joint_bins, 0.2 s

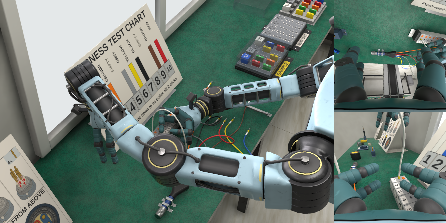R joints 25 25 -48 76 138 -40 -17, 517 29 81, 29 96 -2, 96 -29 0, 34, tips 19 -25 110, 19 25 109, -19 25 110, -19 -25 110. L joints 79 19 -65 45 82 -111 127, 560 183 172, -31 -14 -94, 21 -97 8, 112, tips 19 66 131, 19 -66 131, -19 -66 131, -19 66 131. Torso joints 653. Base. Camera 16 854 1121, 36 -61 -70, -85 -52 1

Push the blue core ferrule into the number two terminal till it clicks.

130 165 113 166 123 143 151 79 128 128 128 128 128 128 128 128 128 128 128 128 128 128 128 128 128 128 128 255 128 128 128 128 128 128 128 128 128 128 128 128 128 128 128 128
